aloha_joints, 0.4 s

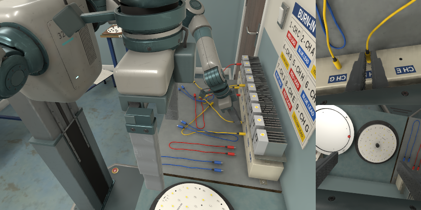R joints -22 132 31 121 -55 73 -135, 463 -331 473, 0 0 -100, 0 100 0, 128. L joints 78 34 -116 99 40 -55 90, 673 195 50, 47 0 -88, 0 100 0, 11. Torso joints 832. Base. Camera 522 -538 720, -22 75 -62, 97 21 -9
[1.366, 0.599, -2.030, 1.733, 0.699, -0.966, 1.564, 0.09, -0.385, 2.311, 0.540, 2.113, -0.956, 1.267, -2.351, 1.00, 0.832, 0.000, 0.000, 0.000]

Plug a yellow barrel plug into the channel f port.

[1.371, 0.585, -2.024, 1.687, 0.729, -0.944, 1.530, 0.00, -0.389, 2.313, 0.541, 2.109, -0.955, 1.267, -2.354, 1.00, 0.832, 0.000, 0.000, 0.000]
